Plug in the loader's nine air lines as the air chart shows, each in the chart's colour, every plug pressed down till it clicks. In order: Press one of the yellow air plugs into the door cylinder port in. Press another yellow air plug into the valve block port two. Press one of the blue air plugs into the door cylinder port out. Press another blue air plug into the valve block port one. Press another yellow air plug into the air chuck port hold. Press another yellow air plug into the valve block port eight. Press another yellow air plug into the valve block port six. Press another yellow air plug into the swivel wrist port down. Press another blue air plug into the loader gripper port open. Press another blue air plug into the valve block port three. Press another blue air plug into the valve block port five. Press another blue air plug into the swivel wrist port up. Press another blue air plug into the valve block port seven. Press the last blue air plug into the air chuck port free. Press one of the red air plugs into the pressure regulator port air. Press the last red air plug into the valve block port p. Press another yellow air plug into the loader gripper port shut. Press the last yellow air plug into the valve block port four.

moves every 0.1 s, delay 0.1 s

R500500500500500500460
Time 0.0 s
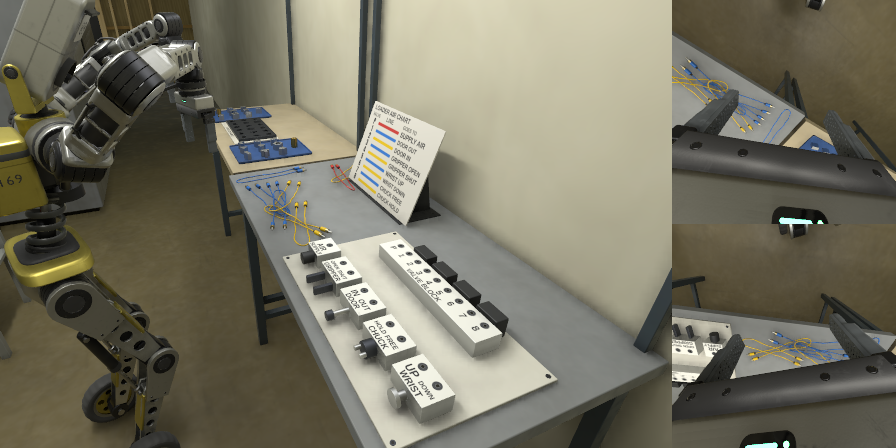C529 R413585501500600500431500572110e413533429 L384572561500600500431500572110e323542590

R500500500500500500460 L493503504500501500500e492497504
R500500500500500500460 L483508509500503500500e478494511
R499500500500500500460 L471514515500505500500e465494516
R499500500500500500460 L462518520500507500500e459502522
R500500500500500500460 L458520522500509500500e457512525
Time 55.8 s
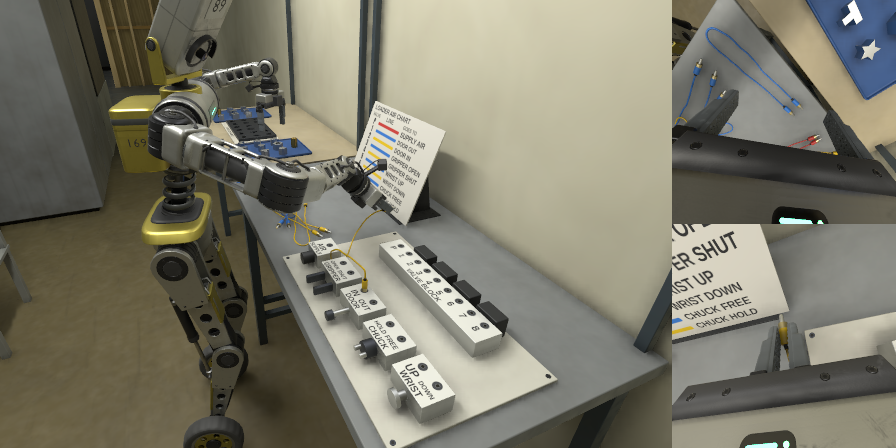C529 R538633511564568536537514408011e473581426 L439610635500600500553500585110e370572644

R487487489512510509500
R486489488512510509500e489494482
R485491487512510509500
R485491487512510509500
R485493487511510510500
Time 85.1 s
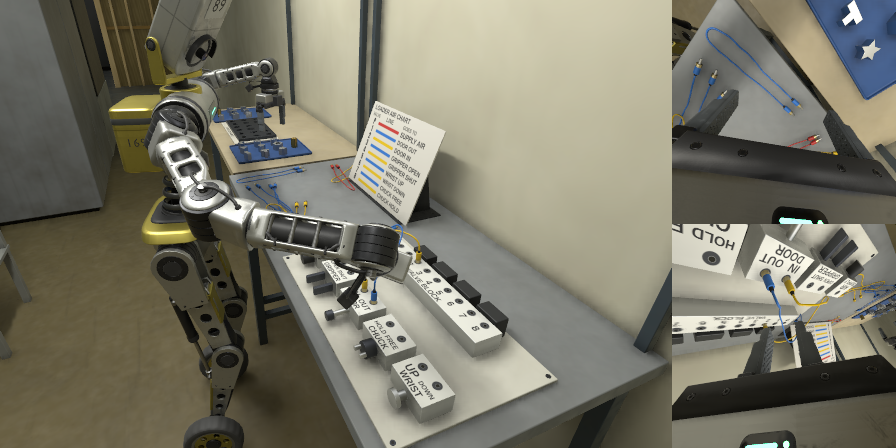C529 R521616414512567573409477535028e448579400 L439610635500600500553500585110e370572644

R502474509503514512500
R503476511503514512500
R503478513503514512500
R503479516503514511500
R504481518503514511500
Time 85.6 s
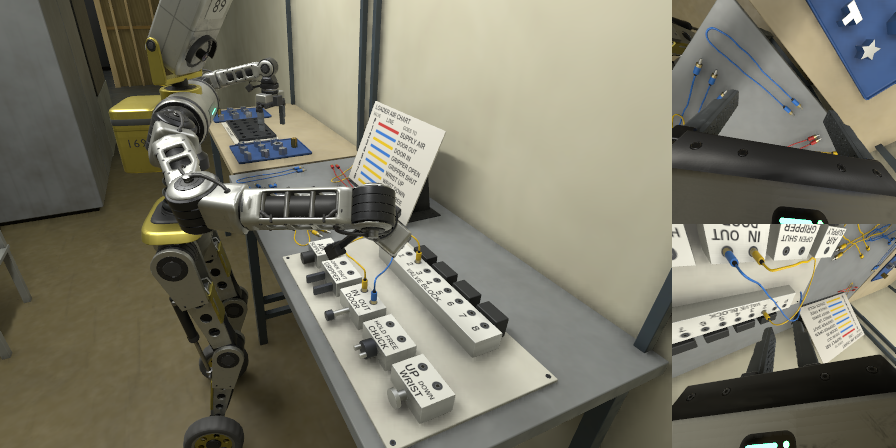C529 R522603420516567573429456556024e444574398 L439610635500600500553500585110e370572644

R505483520504514512500
R506486522504514512500
R506489524504514512500
R506491524504514512500
R506493525504513512500
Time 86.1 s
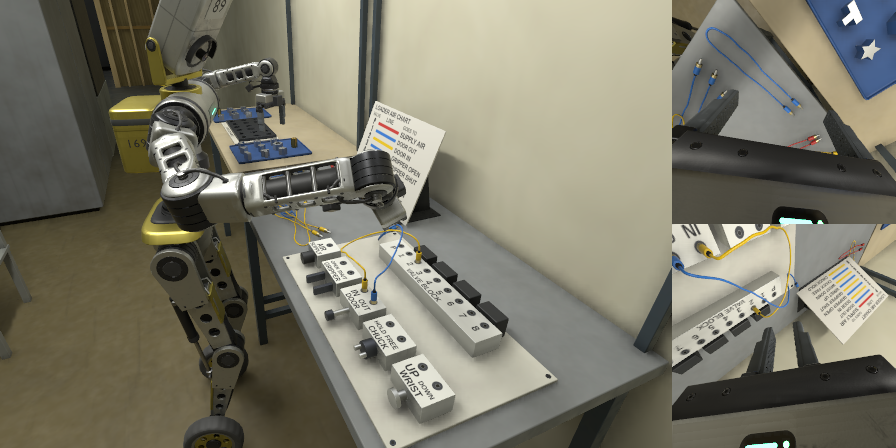C529 R525595432521566572458439567024e443572397 L439610635500600500553500585110e370572644

R506494526504513512500
R506496526504514511500
R506498526504514511500
R506500526505514512500
R506500526505514512500
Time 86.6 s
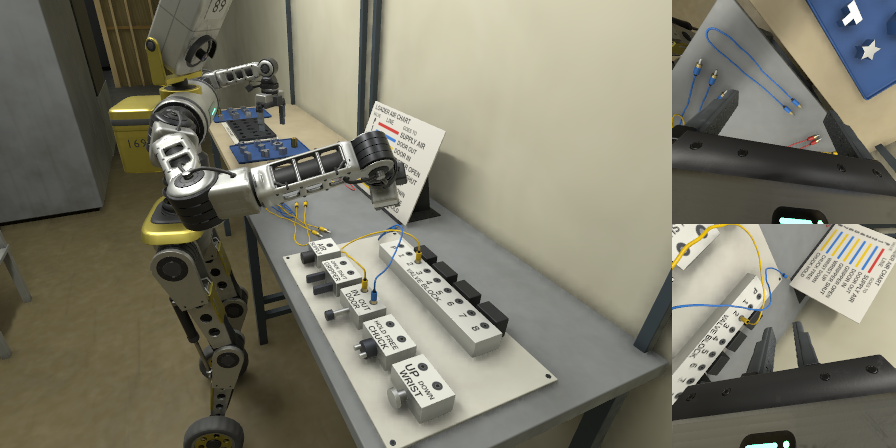C529 R529592448525565571494427569024e446573398 L439610635500600500553500585110e370572644

R506501526505514511500
R506501526505513511500
R506503526505513512500
R506503526506514512500e507498504
R506503526506514511500
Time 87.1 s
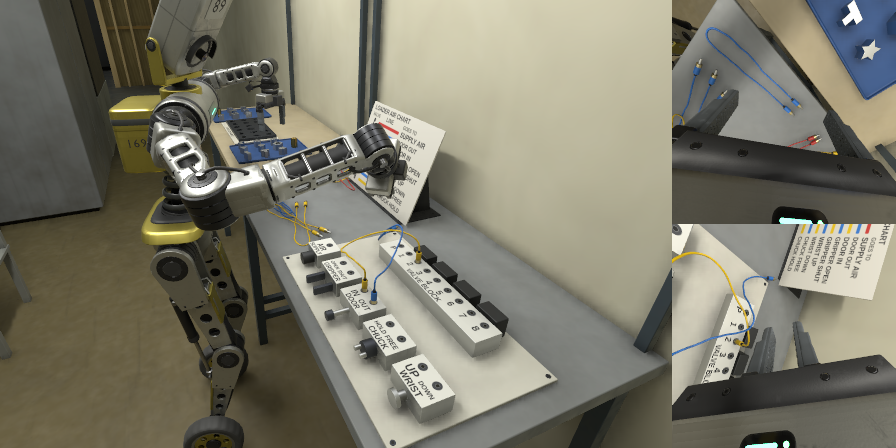C529 R532593461529565571524424560024e449574400 L439610635500600500553500585110e370572644

R506504526506514511500
R506506526506513511500
R506506525506513511500
R506506525506514511500
R506507525506514511500
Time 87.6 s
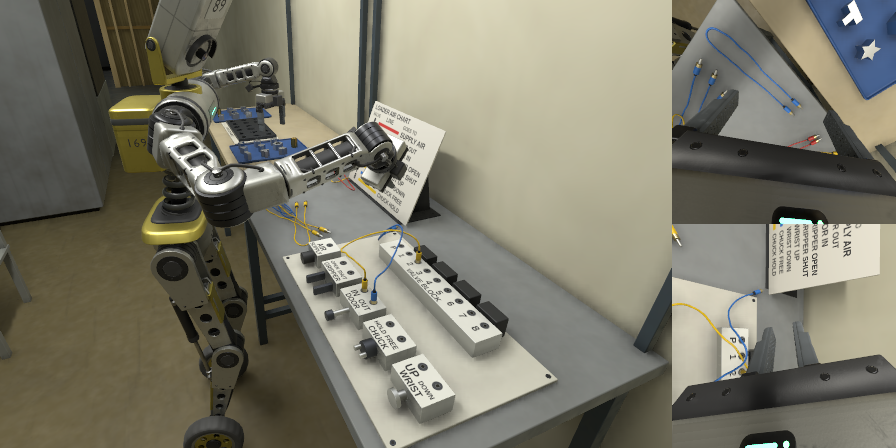C529 R536596475533563570554427541024e454574403 L439610635500600500553500585110e370572644

R506508525506513511500
R506509524506513511500
R505510524507513511500
R505512524507514511500
R505514522507514511500
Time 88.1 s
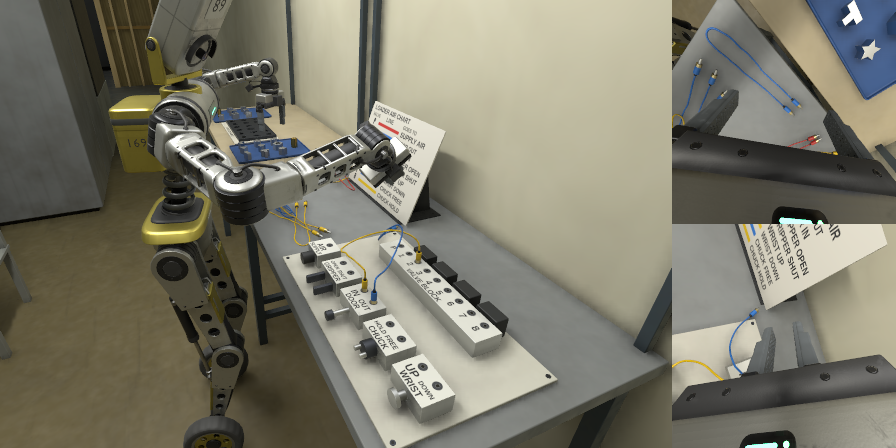C529 R539601489537562569576437516024e460576408 L439610635500600500553500585110e370572644

R505514521507513511500
R505516521507513511500e510501510
R505518519508513511500
R505519517508513510500
R504521516507513511500
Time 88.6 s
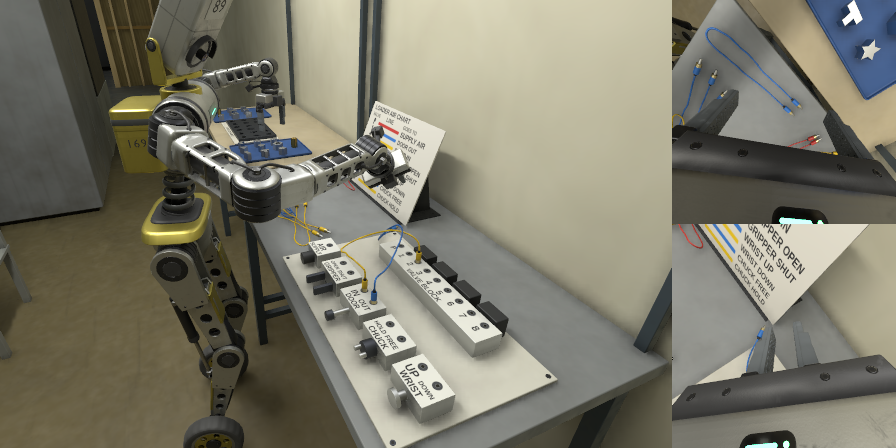C529 R542610500541561567588454487024e465578414 L439610635500600500553500585110e370572644

R503522515508513511500
R503523514508513510500
R503523513508513510500
R503522513508513511500
R503524513508513511500
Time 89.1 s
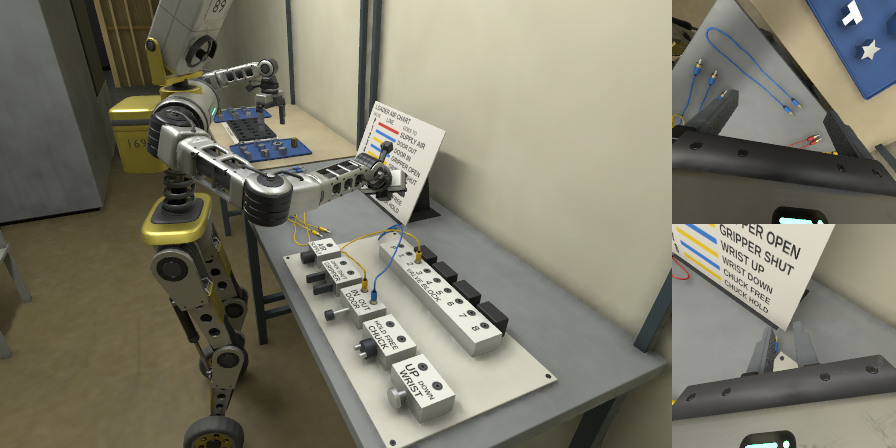C529 R543622508545560566589477460024e468583419 L439610635500600500553500585110e370572644

R503524512508513510500
R502521509507511508500
R501517508506508506500e494532511
R501517504505506505500e488542512
R500520500503504504500e490530509
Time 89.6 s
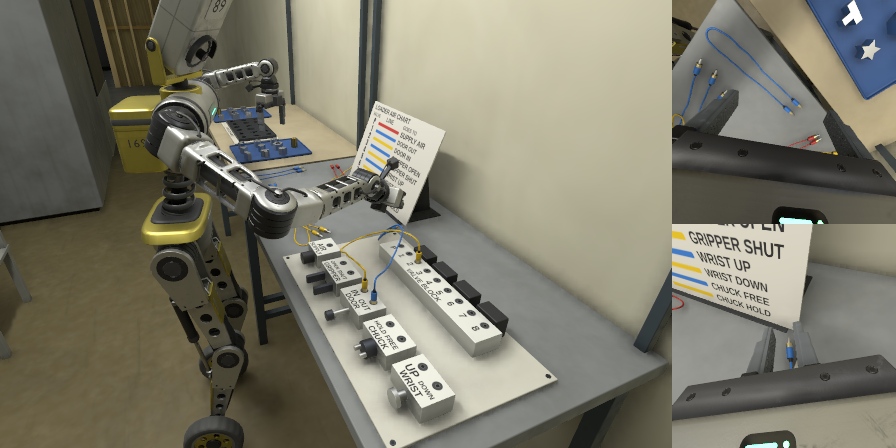C529 R545634514549559565581497442024e469593425 L439610635500600500553500585110e370572644

R501513499501502501500
R500506500
hold
hold
R500501500
R500513500500501500500e495512505
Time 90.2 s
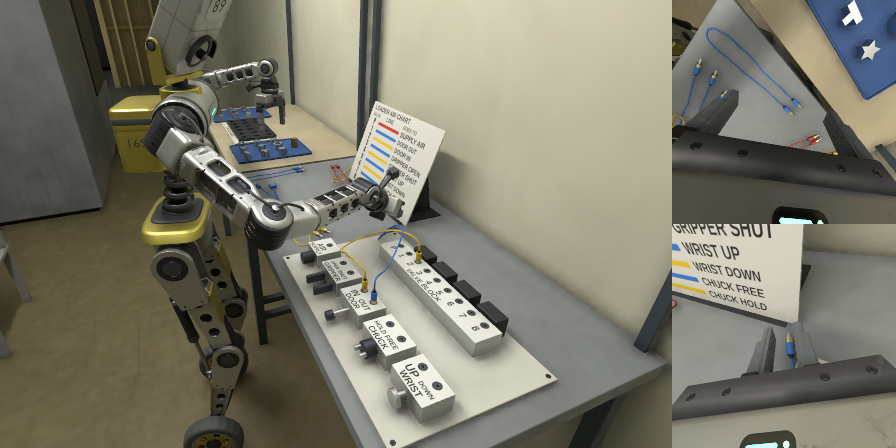C529 R545639514549559564580500439024e466601428 L439610635500600500553500585110e370572644

R499526500500502500500e490523510
R499527500500502500500e489523510
R500520500e492518509
R500516500e494514508
R500513500e495510506
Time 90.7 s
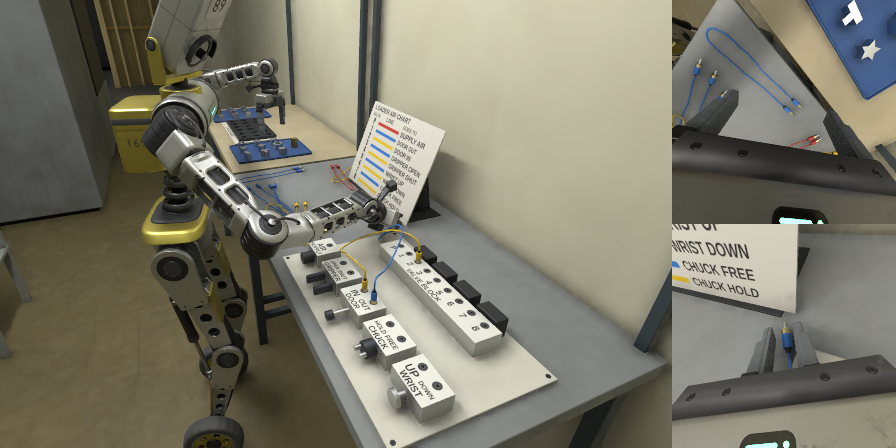C529 R544650514551559563578500438024e462612433 L439610635500600500553500585110e370572644

R500508500
hold
hold
R500503499500500501476
hold
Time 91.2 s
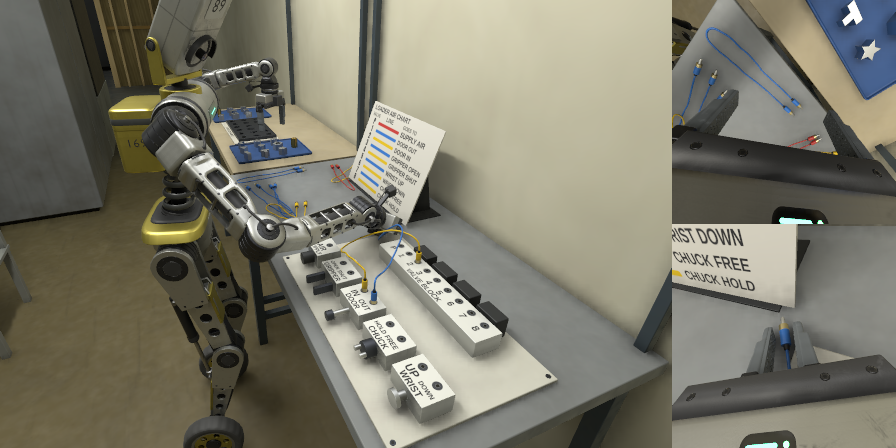C529 R545652514551558563578499438024e461613433 L439610635500600500553500585110e370572644

hold
hold
R499501500
R499494500
R499484500
R498469497e498499496
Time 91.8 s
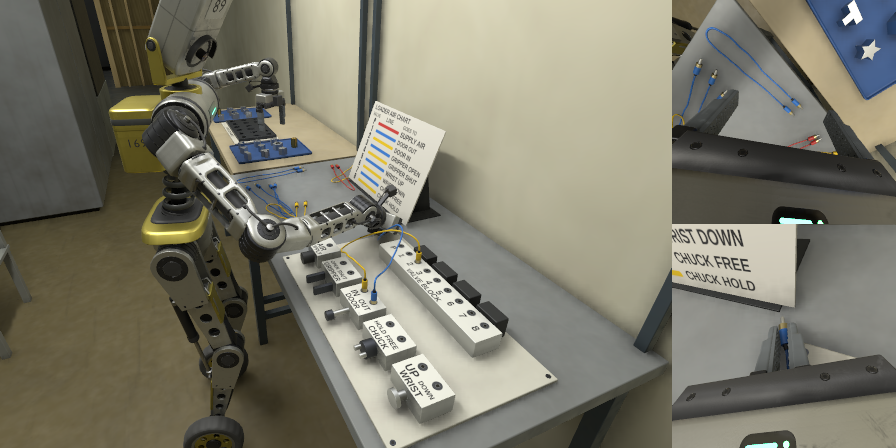C529 R544650514550559563578500438011e461613433 L439610635500600500553500585110e370572644

R496462494e495504497
R497475496e496504499
R499492499
hold
hold
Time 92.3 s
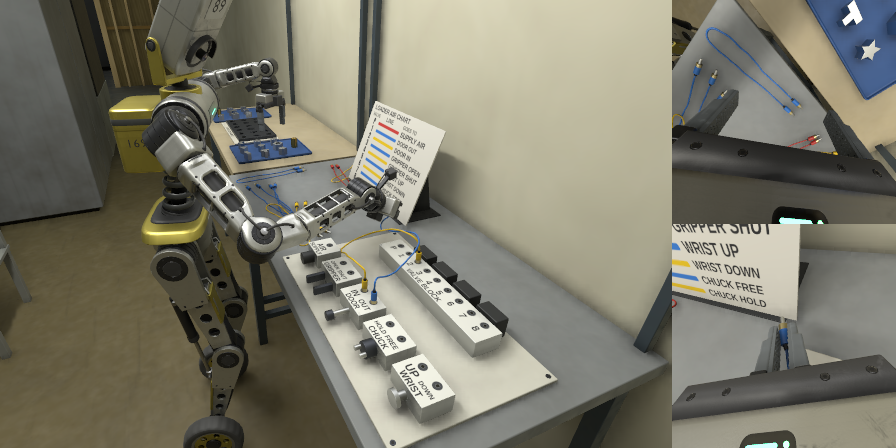C529 R543638512550559563578500438011e460613432 L439610635500600500553500585110e370572644

R500500500
hold
hold
R500492498496499498500e501500502
R501484496491498496500e503500505
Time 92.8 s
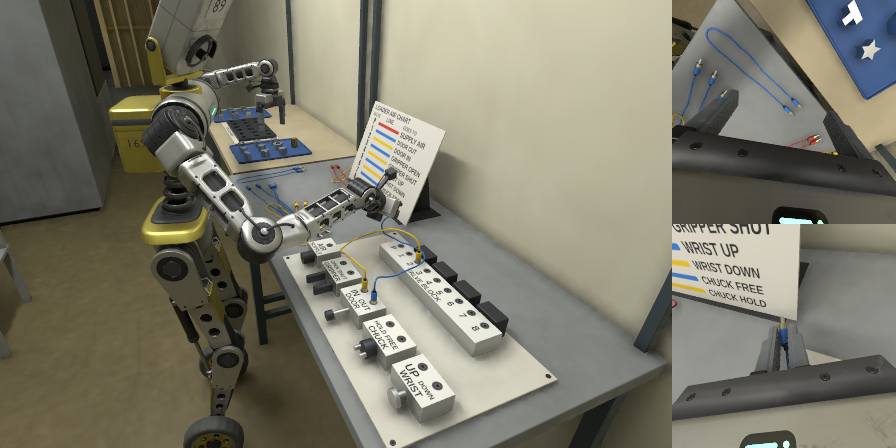C529 R543637512551559562579498438011e460613432 L439610635500600500553500585110e370572644

R500479494486497495500e505499507
R501477492484496494500e508494504
R501476491483495493500
R501478490483495494500
R501478489483494495500
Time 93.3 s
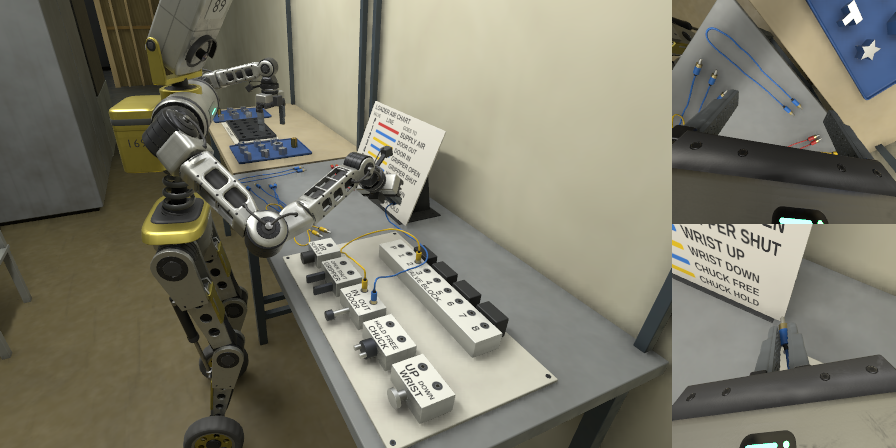C529 R543626508554569549581474447011e463610433 L439610635500600500553500585110e370572644

R501478488482494496500
R501479487482494496500
R501479486483493496500
R501481484483493497500
R501483482482493498500
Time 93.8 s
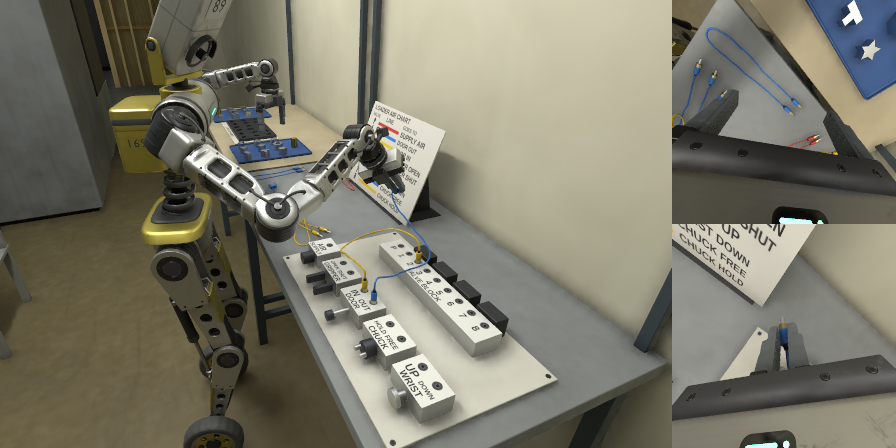C529 R544613500555578529583452472011e471598433 L439610635500600500553500585110e370572644

R501486480482493499500
R502488478483493499500
R502490477483492499500
R501492477483492500500
R501494476483493501500e502483493
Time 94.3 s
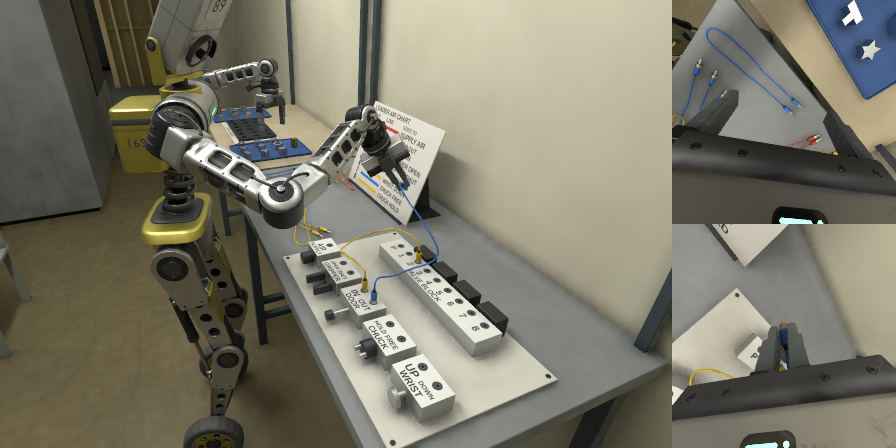C529 R545608489554584512584446499011e473591431 L439610635500600500553500585110e370572644

R502497475483493502500e502480492
R502498475483492502500e501484493
R502500475483492502500e500489495
R502504476483492503500
R502508477483492504500
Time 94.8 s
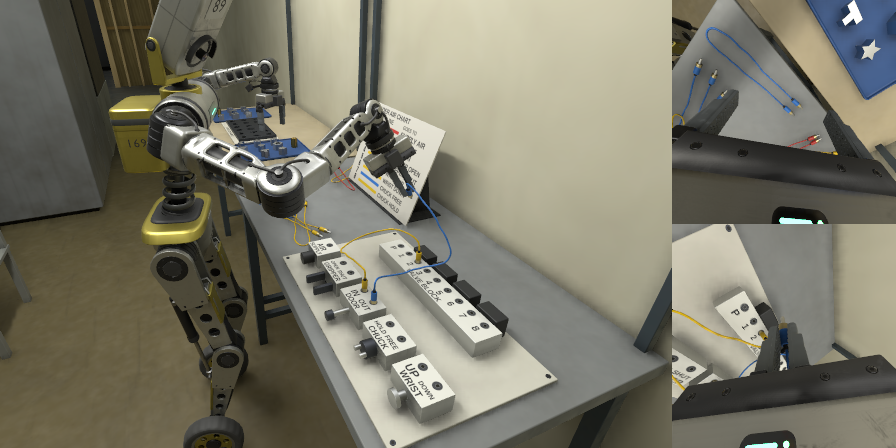C529 R546607474550586490584455531011e474582427 L439610635500600500553500585110e370572644

R501513480483492504500
R501517483484492505500
R501520487484492506500
R501522490484492506500
R500524493484492507500
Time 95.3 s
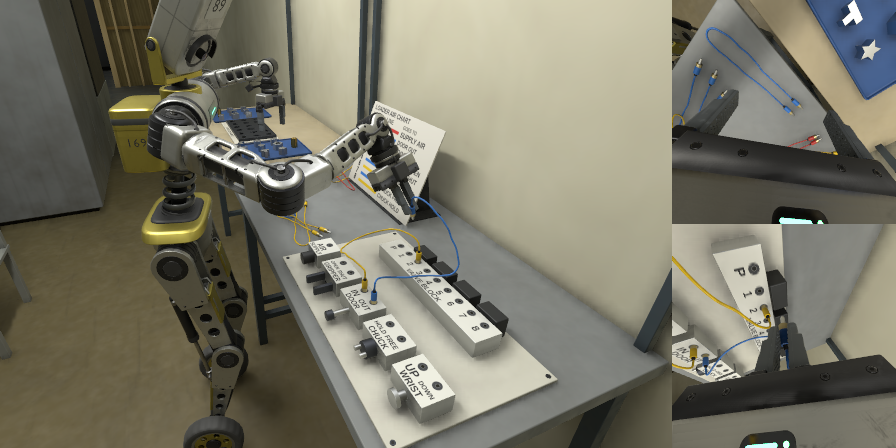C529 R546615466545585472581475553011e474581428 L439610635500600500553500585110e370572644

R500524495485492507500
R500522497487493506500
R500521498489495506500
R500521500494497504500
R500519501498499501500e500504503
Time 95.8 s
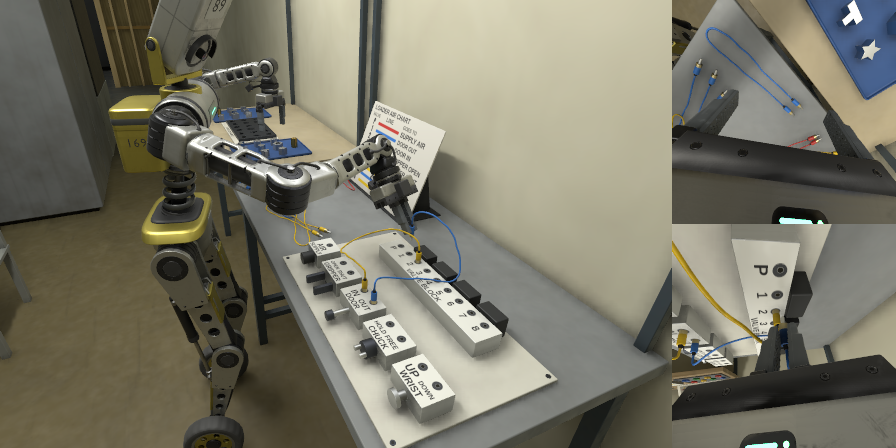C529 R546628463539581457575499566011e476584433 L439610635500600500553500585110e370572644

R500511500
hold
hold
R499507499
R499514499
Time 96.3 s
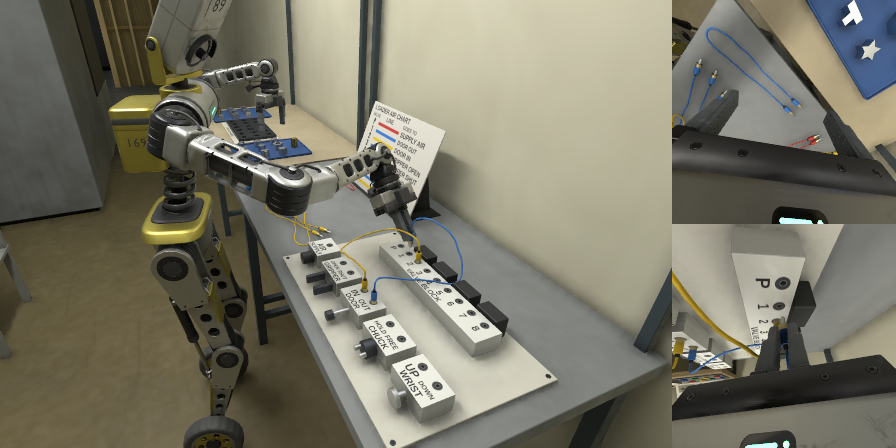C529 R546633464539581456575500566011e476586434 L439610635500600500553500585110e370572644

R499515499
R500512500
R500507500
hold
hold
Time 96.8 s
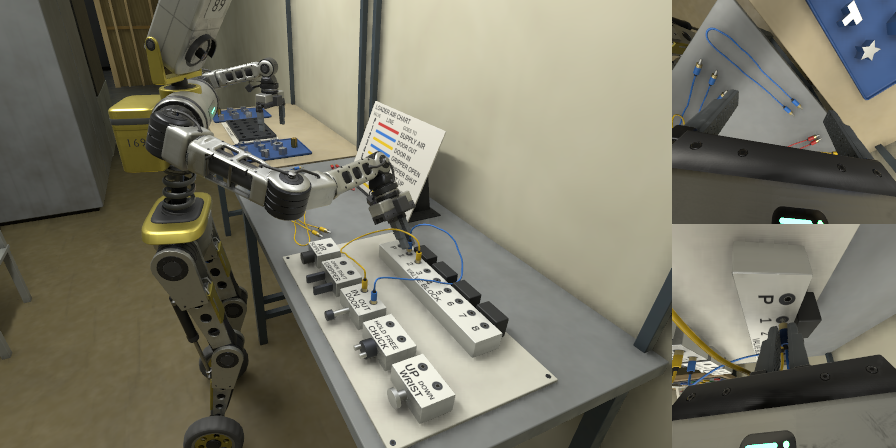C529 R546637463539581456575500566011e476588435 L439610635500600500553500585110e370572644

R500507500
R500510500
R500512500
R500514500
hold
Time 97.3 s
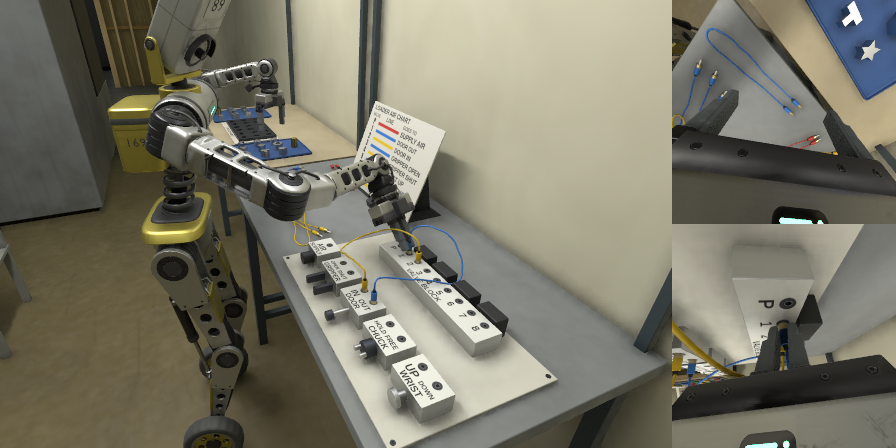C529 R546639463540580456575499566011e476589435 L439610635500600500553500585110e370572644

R500510500
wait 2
R500505500
R500501500501499502515
R500500500
hold
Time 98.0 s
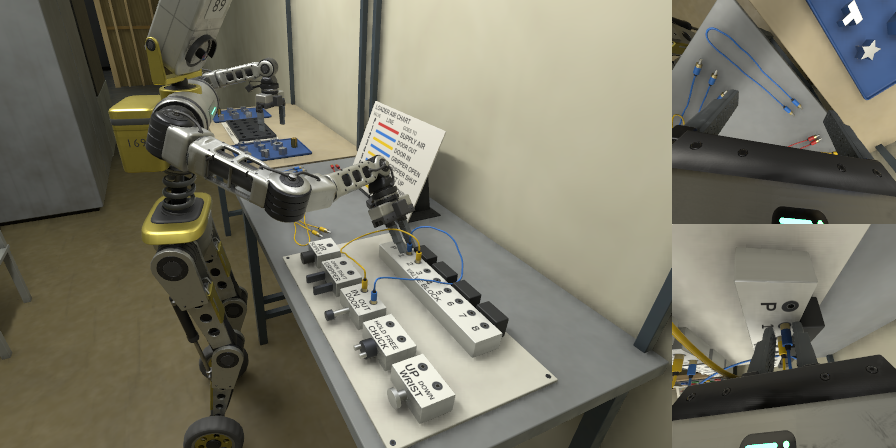C529 R545640463539581456575501566025e475589435 L439610635500600500553500585110e370572644

hold
R502498502
R498488506
R494476511500499499500
R490470511497495502500
R490469509494490505500e504483498
